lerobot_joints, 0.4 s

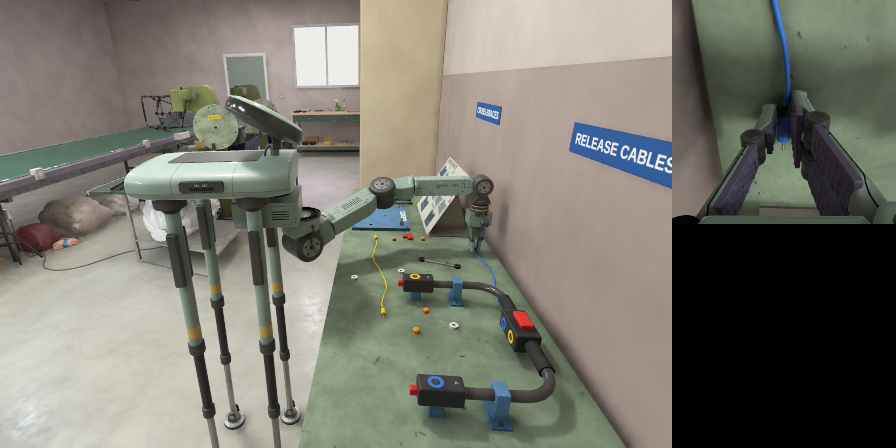R joints -36 110 105 49 65 92 85, 883 134 24, 1 0 -100, -99 10 -1, 12. Torso joints 545. Base. Camera 314 -1156 633, 2 93 -36, 100 -3 -2
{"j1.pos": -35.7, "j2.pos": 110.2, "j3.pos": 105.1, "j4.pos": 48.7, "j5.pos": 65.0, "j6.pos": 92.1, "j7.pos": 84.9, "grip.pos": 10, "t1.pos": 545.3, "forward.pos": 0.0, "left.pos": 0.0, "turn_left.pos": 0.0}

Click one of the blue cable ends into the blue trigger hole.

{"j1.pos": -48.9, "j2.pos": 113.6, "j3.pos": 90.5, "j4.pos": 65.8, "j5.pos": 70.6, "j6.pos": 92.5, "j7.pos": 78.5, "grip.pos": 0, "t1.pos": 545.7, "forward.pos": -0.2, "left.pos": 0.0, "turn_left.pos": 0.0}
